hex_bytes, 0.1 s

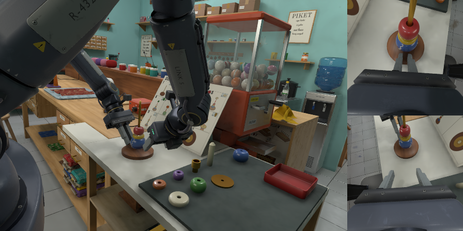R -28 258 602, -38 71 60, 85 1 53, 61. L -142 321 771, 52 76 -38, -59 0 -80, 13. Base. Camera 355, 2 26 97, 100 -9 0

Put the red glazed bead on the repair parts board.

8F08108B47FA7F87FA723800800800800800800E26800800800
